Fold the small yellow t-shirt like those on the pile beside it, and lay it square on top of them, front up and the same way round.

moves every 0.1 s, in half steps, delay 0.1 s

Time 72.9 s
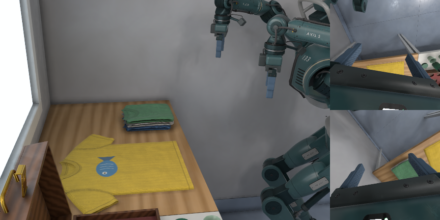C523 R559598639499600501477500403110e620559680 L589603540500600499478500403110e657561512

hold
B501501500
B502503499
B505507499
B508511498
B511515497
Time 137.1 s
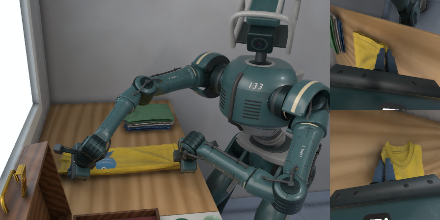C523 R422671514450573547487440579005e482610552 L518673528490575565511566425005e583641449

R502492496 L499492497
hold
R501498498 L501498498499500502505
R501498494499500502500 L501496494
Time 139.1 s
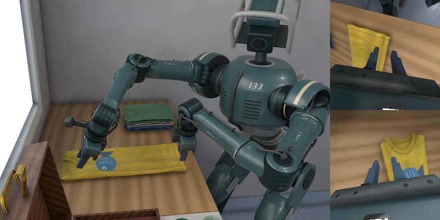C523 R433655506454586524485466593031e476593564 L517656519493592540514540410030e574623448

L500500500
hold
R499502502
hold
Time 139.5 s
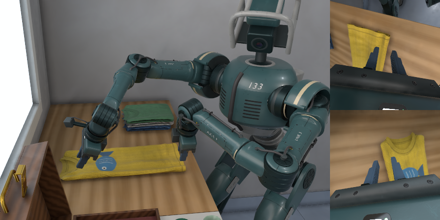C523 R433655506454586524485466593031e476593564 L517656519493592540514540410030e574623448

hold
hold
R508500518493508496503 L494500499498512504503
R517498536486516492505 L489500496495524509505
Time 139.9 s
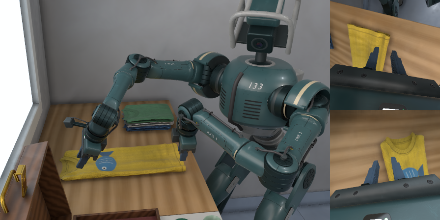C523 R433655506454586524485466593031e476593564 L517656519493592540514540410030e574623448

R520498547482518490500 L484498496492528510500
R521498546482518490503 L484498496492528510500
R521498546483518489500 L484498496492530510500
R520498547483518489503 L486498497492530510505
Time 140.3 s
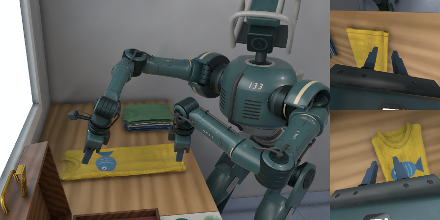C523 R437655515462590519495477597039e471591577 L514656518495593537495537407035e571622450

R520500547482518490500 L486498497492528510500
R520500547482520490503 L485500494492528510500
R521500546485518490500e494494565 L484500496494528511500
R521498546485518490500 L486500497494530511505
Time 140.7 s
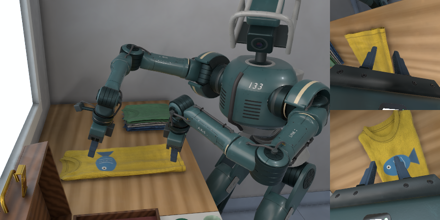C523 R441655526472595511508491599045e468590595 L510656517496594533470530409040e567620452

R521498546482518490500 L486498497492530510500
R520500547482518490506 L486498497492528510500
R520500547483518489500 L484498496492528510500
R519500545485518490500 L485500494492528510505
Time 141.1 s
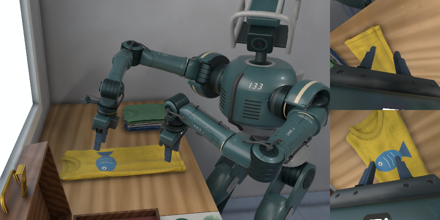C523 R445655534478598503519501598051e468591606 L508656516496595530452525416045e566619454

R518500537487520491500 L475500500493530508500
R518502530491520491504 L463502505494530506503
R516504525494520490500 L458502506496530507500
R516504525494520490500 L458504506496528507500
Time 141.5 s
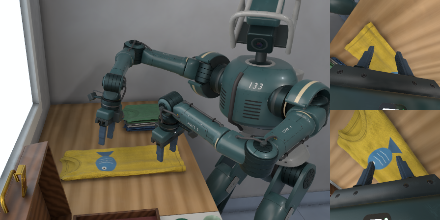C523 R449655542485599496533509594055e469593618 L503656516497596526434518427053e562618457

R518504526492520489500 L459502505493528508500
R518504526492520489505 L458502506493530508505
R518504526494520490500 L458502506494530506500
R517504523494520490500 L458502506494530506500
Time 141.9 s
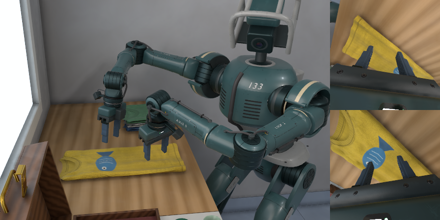C523 R453656548491599492547511588060e471595625 L494656517498597524419512443058e556616463

R518504526494518490500 L458502506495530509500
R518502526494518490504 L458502506495530509505
R516502525494520490500 L458504506494530506500
R516504525492520489500 L458502506494530506503
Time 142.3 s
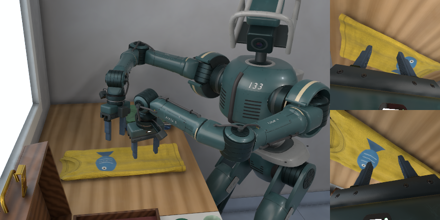C523 R457656553498599488561511579064e474598634 L484657518498598521407506464063e549614473

R518504526492520489500 L458502506494530506500
R517502523493518492500 L460502506496526507500
R510502515496512495500 L475502504497516505500
R504502505499504497503
